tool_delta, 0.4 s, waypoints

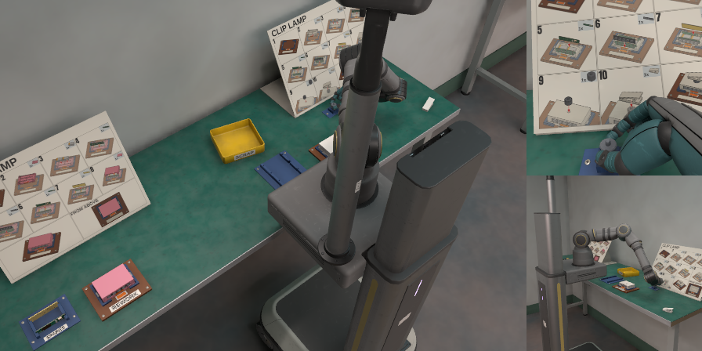R 225 1224 1324, -73 64 -24, -31 0 95, 5, tips 13 28 104, 13 54 105, 5 37 56. Base. Camera 1252, -1 77 64, 100 1 0

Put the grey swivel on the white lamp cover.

R541457489500500500495t501511497i502490497m500501497 B500500500
